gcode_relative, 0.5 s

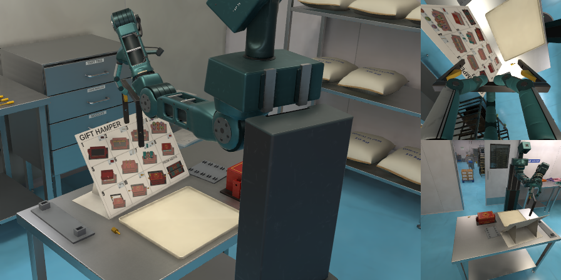R 657 14 418, 0 0 -100, -76 65 0, 19, tips 0 -16 151, 13 8 151, -19 11 153. Base. Camera -810 652 936, 77 -50 -40, -53 -85 4

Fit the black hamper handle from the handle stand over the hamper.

G91 G1 X-2.4 Y-12.3 Z-9.4 A0.0 B0.0 C0.0 S4.2
